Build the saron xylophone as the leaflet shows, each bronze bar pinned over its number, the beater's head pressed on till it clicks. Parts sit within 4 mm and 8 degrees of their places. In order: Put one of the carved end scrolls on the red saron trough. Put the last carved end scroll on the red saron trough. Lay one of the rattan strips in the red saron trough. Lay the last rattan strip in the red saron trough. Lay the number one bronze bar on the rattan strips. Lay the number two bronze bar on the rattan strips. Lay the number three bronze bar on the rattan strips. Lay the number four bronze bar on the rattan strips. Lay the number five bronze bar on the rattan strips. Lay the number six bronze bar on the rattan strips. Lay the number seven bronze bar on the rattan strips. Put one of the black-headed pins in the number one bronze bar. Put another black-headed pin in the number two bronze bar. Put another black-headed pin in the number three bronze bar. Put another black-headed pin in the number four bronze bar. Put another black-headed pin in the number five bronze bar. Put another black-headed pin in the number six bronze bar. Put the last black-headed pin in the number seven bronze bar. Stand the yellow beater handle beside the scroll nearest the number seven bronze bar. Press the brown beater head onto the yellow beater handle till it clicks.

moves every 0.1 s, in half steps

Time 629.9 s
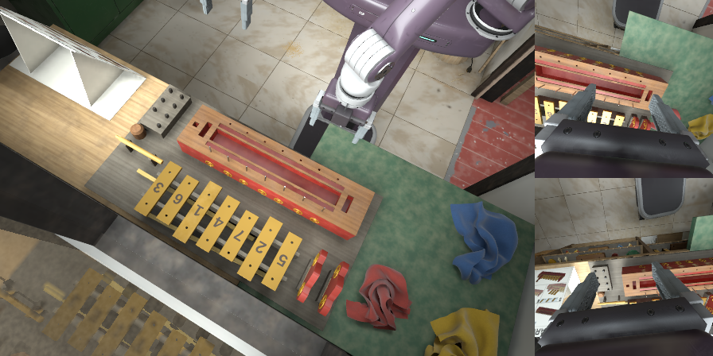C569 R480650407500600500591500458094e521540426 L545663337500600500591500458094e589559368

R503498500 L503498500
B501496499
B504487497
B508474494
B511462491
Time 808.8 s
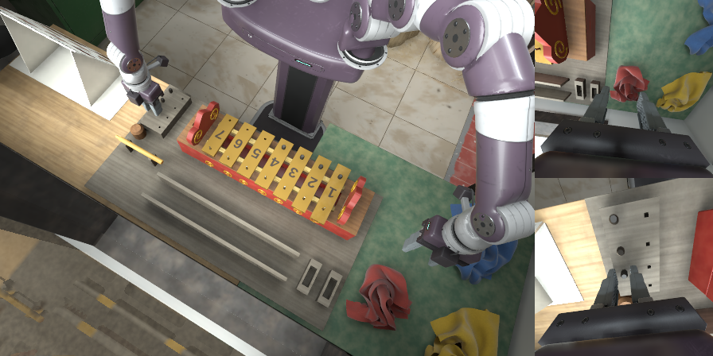C569 R421717381500600500588500453022e441595401 L590676270495599491588500452050e580587336

hold
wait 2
R499496501
R499482501
R500464503
R503446506
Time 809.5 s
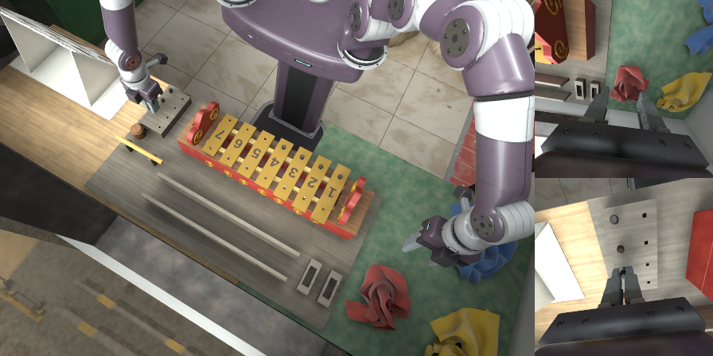C569 R421713381500600500588500453011e442592402 L590676270495599491588500452050e580587336

R507436513
R518424533
R533418549
R554420547
R574432534
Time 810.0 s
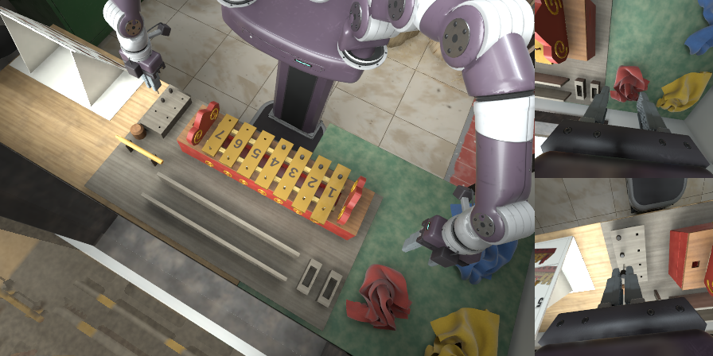C569 R428693389499600499588501453011e453575413 L590676270495599491588500452050e580587336

R598458506
R616482482
R624496469
R624500467
R625498468
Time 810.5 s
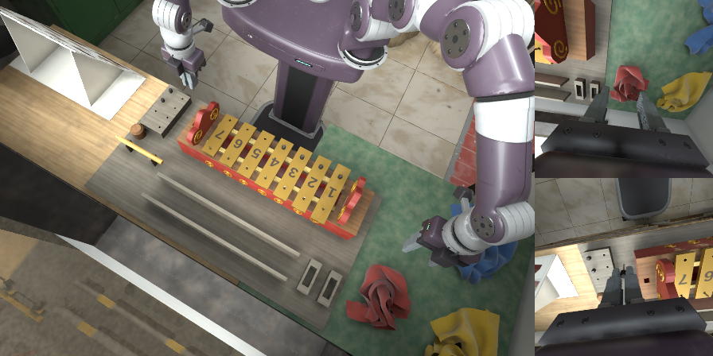C569 R457688384498600501588502453011e471569413 L590676270495599491588500452050e580587336

R624498464
R617500451
R610502438
R603504425
R597504422
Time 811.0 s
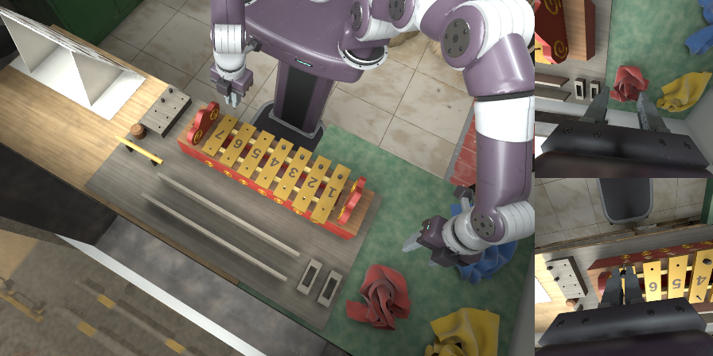C569 R487688369499600501588502453011e486571405 L590676270495599491588500452050e580587336

R586504428
R574502436
R560502447
R547502460
R530506474
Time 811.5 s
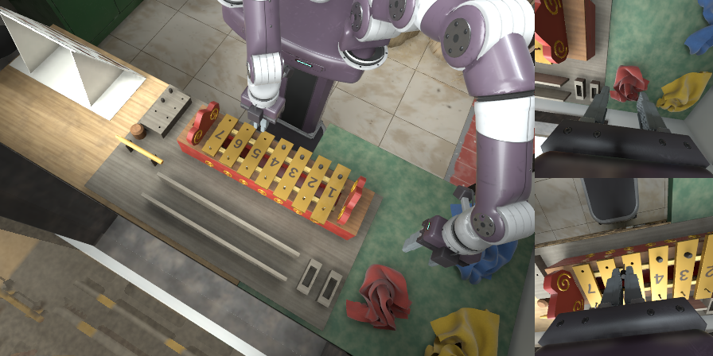C569 R503689354500600501588501453011e495578396 L590676270495599491588500452050e580587336

R517510486
R507508496
hold
hold
hold
hold
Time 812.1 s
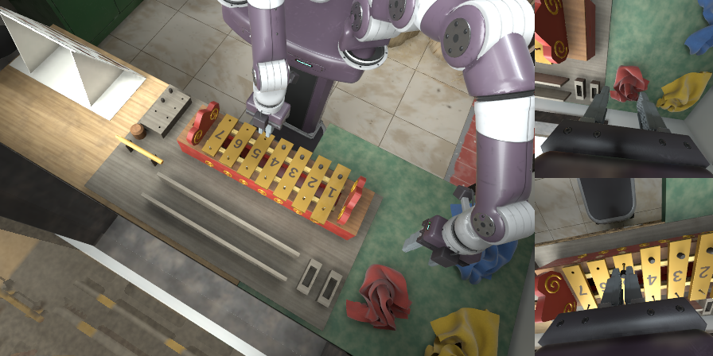C569 R507691351500600500588500453011e497579394 L590676270495599491588500452050e580587336

R497504500499500501500
R497508500497500503500
R499512501
R499514501
R499518501
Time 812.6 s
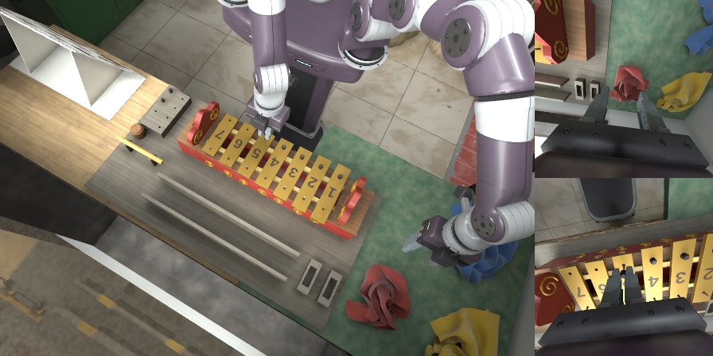C569 R507694350499600499588501453011e497581393 L590676270495599491588500452050e580587336

R499520504
R499522504
R500524503
R500522503
R500516503
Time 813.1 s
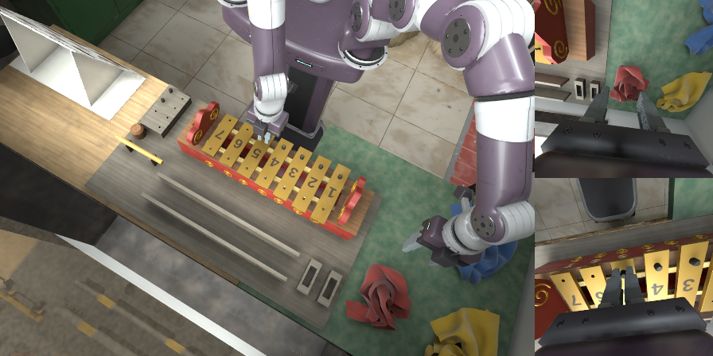C569 R507700351499600499588501453011e498585390 L590676270495599491588500452050e580587336

R499508501
hold
hold
hold
R500498503500500500514
hold
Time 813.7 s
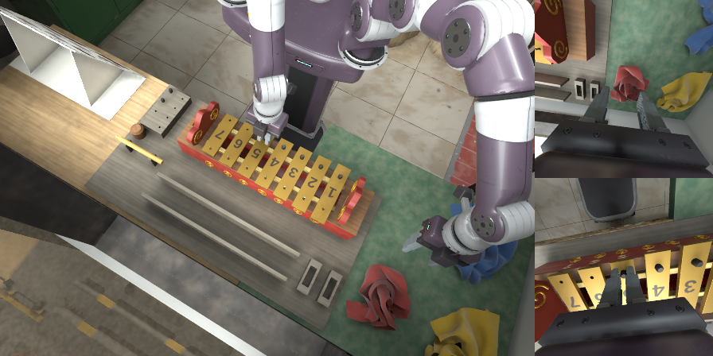C569 R506701350499600499588500453025e498586389 L590676270495599491588500452050e580587336

hold
hold
R500488503
R500470503
R496452504
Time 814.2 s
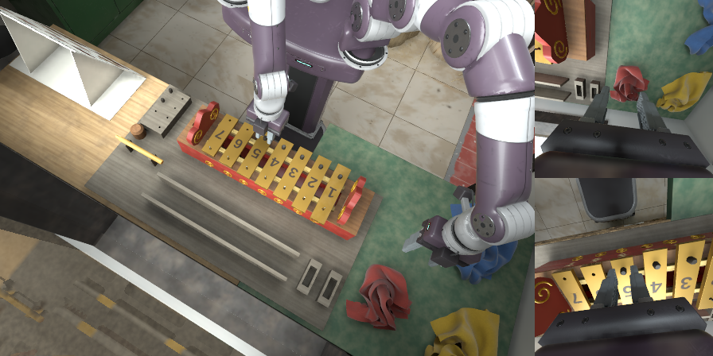C569 R507697350499600499588500453025e498584390 L590676270495599491588500452050e580587336

R491440508
R473444521
R446464539
R420482555501500499500
R401488568
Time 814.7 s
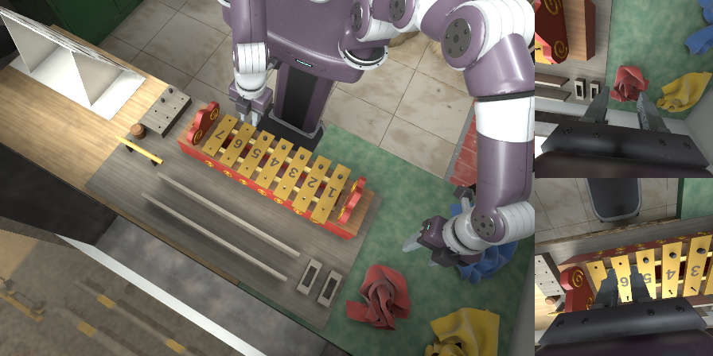C569 R494687359500600499588499453025e491574400 L590676270495599491588501452050e580587336

R393492573
R390498576
R389504575
R387512570
R386524561
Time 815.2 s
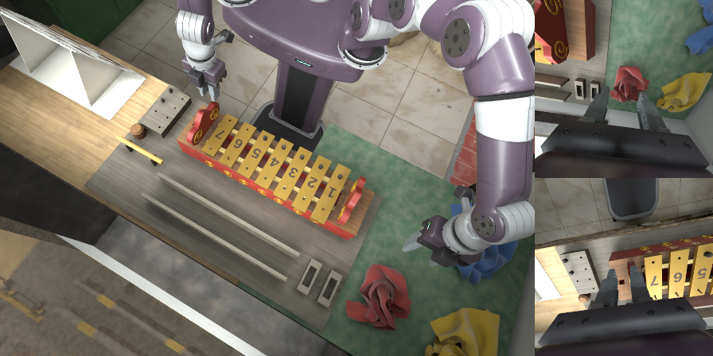C569 R465688378501600499588499453025e476570410 L590676270495599491588501452050e580587336

R383536549503500503500
R382544542
R381548538
R388546534
R401542530
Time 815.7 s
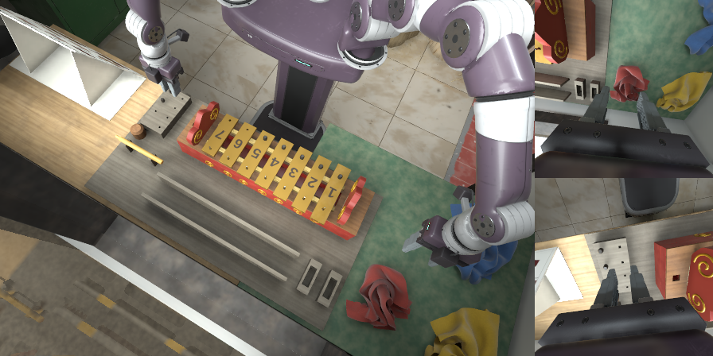C569 R435700387501600500588499453025e456578409 L590676270495599491588500452050e580587336

R422542526
R446544519
R469542511
R486532505
R494520503
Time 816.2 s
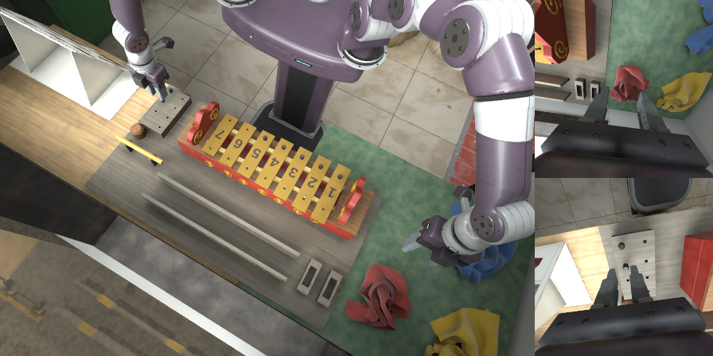C569 R425710390500600500588500453025e444587407 L590676270495599491588500452050e580587336

R499508501500500500500
hold
hold
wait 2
R501514501
R504528501
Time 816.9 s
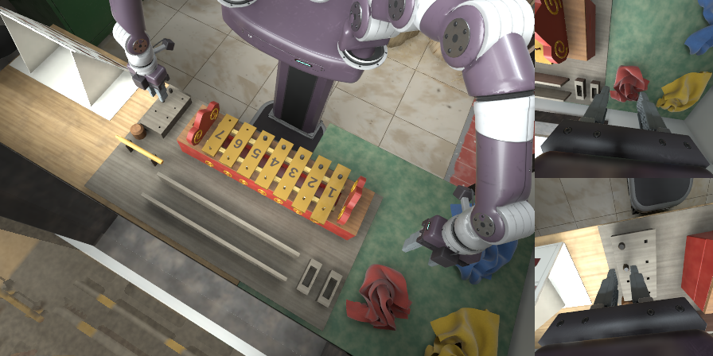C569 R425711390500600500588500453025e443589406 L590676270495599491588500452050e580587336

R506530500
R503522500
R501512501
hold
hold
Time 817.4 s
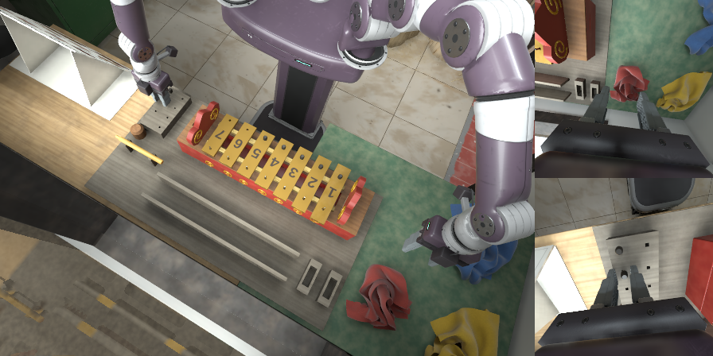C569 R426717390500600500588500453025e442593404 L590676270495599491588500452050e580587336

hold
R501500501500500500476
hold
hold
hold
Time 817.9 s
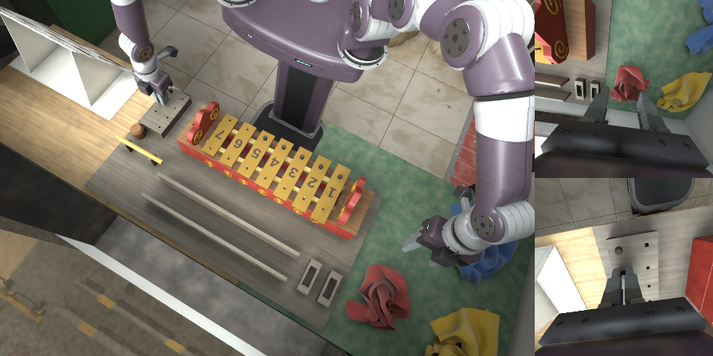C569 R426717390500600501588500453011e442593404 L590676270495599491588500452050e580587336

R500488503
R500470503
R501448504
R504434507
R514420517
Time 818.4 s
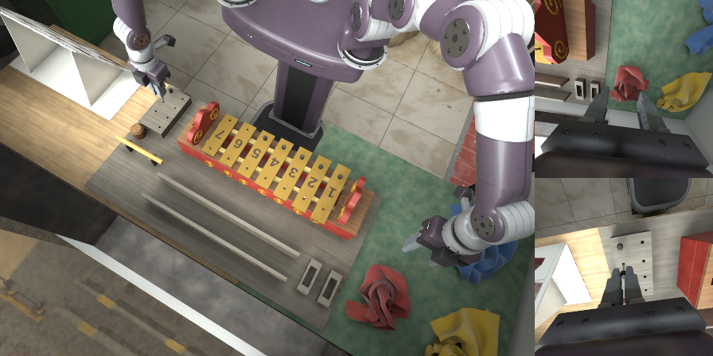C569 R427705391500600500588500453011e446585408 L590676270495599491588500452050e580587336

R526406527
R549410522
R581434503
R605464479
R621484461
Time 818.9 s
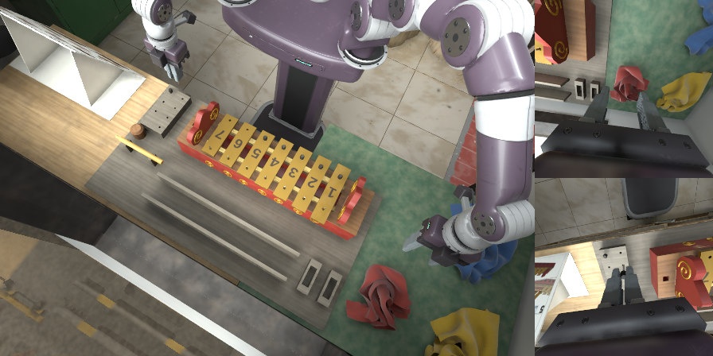C569 R446688390499600501588502453011e463570417 L590676270495599491588500452050e580587336

R628496454
R629498455
R627498450
R620500437
R606504428
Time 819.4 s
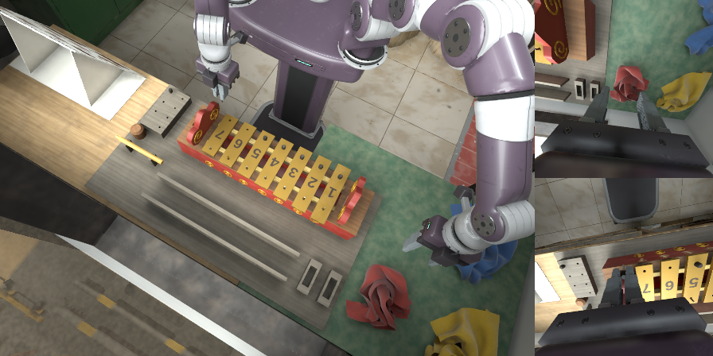C569 R478688375498600501588502453011e480570409 L590676270495599491588500452050e580587336

R587504421
R569504427
R555502439
R539504457
R523510475
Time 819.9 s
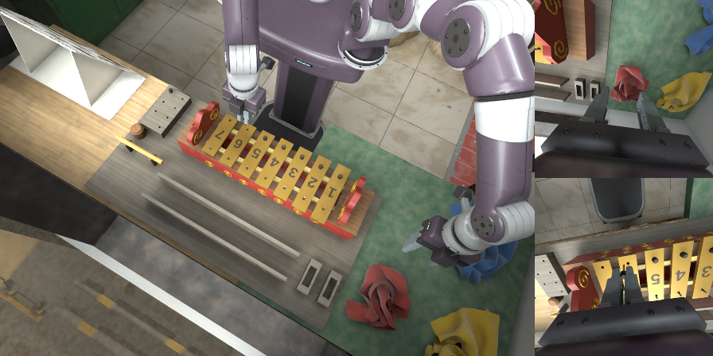C569 R493689359500600501588500453011e489575399 L590676270495599491588500452050e580587336

R511510489
hold
hold
R500500503499500501500
hold
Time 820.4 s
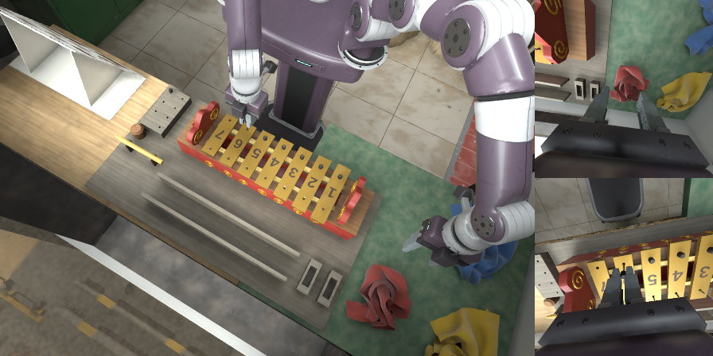C569 R494691358500600500588500453011e490576398 L590676270495599491588500452050e580587336

hold
R499498501
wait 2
R500502503
R500506503496500501500
R499510501
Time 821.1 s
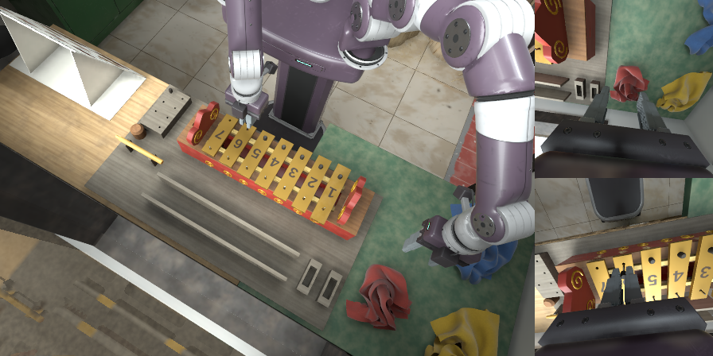C569 R494692357499600499588500453011e490577397 L590676270495599491588500452050e580587336

R497512503
R499518504
R500522503
R500524503
R500524503
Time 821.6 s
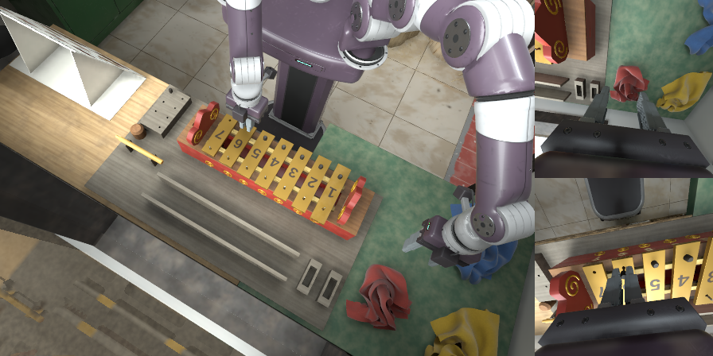C569 R494697357499600498588500453011e490580394 L590676270495599491588500452050e580587336

R499522504
R499518501
hold
R500502503
hold
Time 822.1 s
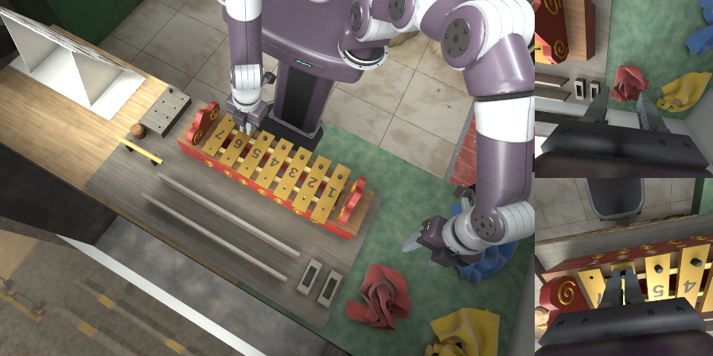C569 R494701357499600498588500453011e491582392 L590676270495599491588500452050e580587336

hold
R499498501500500500515
R499498501500500500514
hold
hold
R500496503
